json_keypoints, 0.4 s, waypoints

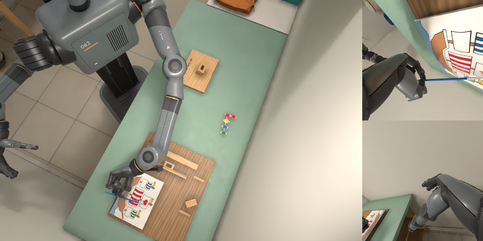R 283 -505 911, 82 29 -49, 33 -94 -1, 96, tips 17 -13 122, 29 106 124, 6 107 125, -18 107 121. L 592 -327 854, 51 -86 -6, 78 43 46, 0, tips 17 -38 107, 24 -50 109, 6 -44 69, -13 -41 61. Camera 675 -83 1654, -19 17 -97, 63 78 1
{"right": {"points": [184.6, -540.1, 969.9, 263.6, -450.2, 911.1, 302.3, -559.6, 910.4], "thumb": [16.8, -12.7, 121.9], "index": [29.1, 105.9, 123.5], "middle": [5.6, 107.0, 124.6], "ring": [-18.0, 106.8, 121.1]}, "left": {"points": [530.1, -224.6, 861.9, 599.7, -322.9, 858.8, 584.2, -331.6, 849.7], "thumb": [16.9, -37.8, 107.1], "index": [24.2, -50.1, 108.8], "middle": [5.6, -43.8, 69.1], "ring": [-13.3, -41.0, 61.5]}}

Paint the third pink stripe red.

{"right": {"points": [184.5, -540.0, 969.9, 263.5, -450.2, 911.1, 302.2, -559.6, 910.4]}, "left": {"points": [523.0, -224.6, 861.6, 592.6, -322.8, 858.7, 576.8, -331.6, 849.3], "thumb": [18.2, -40.8, 106.1], "index": [24.1, -46.1, 105.9], "middle": [5.6, -44.0, 69.3], "ring": [-13.4, -40.8, 61.7]}}
